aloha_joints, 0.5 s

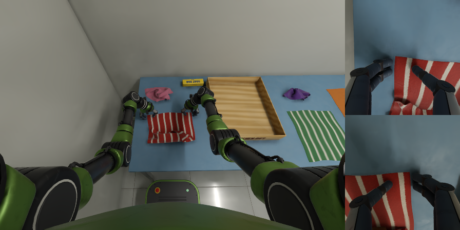R joints -3 28 49 40 -80 82, 617 -123 17, 1 0 -100, 5 -100 1, 41, tips 0 -29 146, 12 28 147, -12 29 147. L joints 1 21 61 41 -78 91, 596 163 17, 1 0 -100, 17 -99 0, 39, tips 0 28 145, 12 -28 147, -12 -28 147. Torso joints 721. Base. Head 0 60. Camera 99 0 910, 50 0 -87, 0 -100 0
[0.026, 0.360, 1.071, 0.710, -1.366, 1.585, 0.31, 0.000, 0.028, 0.145, 0.012, -0.028, 0.147, -0.012, -0.028, 0.147, -0.053, 0.495, 0.861, 0.706, -1.395, 1.430, 0.32, 0.000, -0.029, 0.146, 0.012, 0.028, 0.147, -0.012, 0.029, 0.147, 0.721, 0.000, 0.000, 0.000, -0.001, 1.052]

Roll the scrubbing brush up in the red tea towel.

[0.021, 0.363, 1.063, 0.704, -1.361, 1.587, 0.09, 0.000, 0.012, 0.140, 0.012, -0.014, 0.143, -0.012, -0.014, 0.143, -0.057, 0.497, 0.850, 0.706, -1.387, 1.429, 0.06, 0.000, -0.009, 0.138, 0.012, 0.011, 0.142, -0.012, 0.013, 0.142, 0.720, 0.000, 0.000, 0.000, -0.002, 1.051]
